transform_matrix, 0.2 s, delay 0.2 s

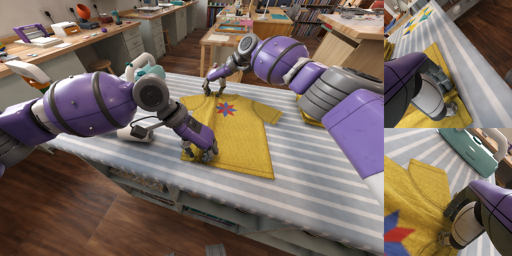R 678 -188 15, 3 -1 -100, 40 92 0, 29, tips 15 28 123, 21 71 125, 4 71 125, -12 69 122. L 373 -56 15, 0 -1 -100, 40 92 0, 24, tips 15 -30 123, 21 -69 124, 4 -71 124, -12 -70 122. Base. Head -9 49. Camera 186 -12 359, 65 -10 -75, -15 -99 0
right matrix: -0.917 0.398 0.033 0.678 0.398 0.917 -0.013 -0.188 -0.035 0.002 -0.999 0.015; gripper: 0.029; thumb: 0.015 0.028 0.123; index: 0.021 0.071 0.125; middle: 0.004 0.071 0.125; ring: -0.012 0.069 0.122
left matrix: -0.917 0.398 0.004 0.373 0.398 0.917 -0.007 -0.056 -0.007 -0.005 -1.000 0.015; gripper: 0.024; thumb: 0.015 -0.030 0.123; index: 0.021 -0.069 0.124; middle: 0.004 -0.071 0.124; ring: -0.012 -0.070 0.122
base: 0.000 0.000 0.000
head: -0.151 0.851

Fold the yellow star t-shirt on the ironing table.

right matrix: -0.916 0.399 0.031 0.678 0.399 0.917 -0.014 -0.189 -0.034 -0.001 -0.999 0.011; gripper: 0.000; thumb: 0.017 0.044 0.120; index: 0.020 0.059 0.123; middle: 0.004 0.064 0.123; ring: -0.012 0.063 0.122
left matrix: -0.917 0.399 0.004 0.373 0.399 0.917 -0.002 -0.056 -0.005 0.000 -1.000 0.011; gripper: 0.000; thumb: 0.016 -0.044 0.119; index: 0.021 -0.058 0.123; middle: 0.004 -0.062 0.123; ring: -0.012 -0.064 0.122
head: -0.148 0.849
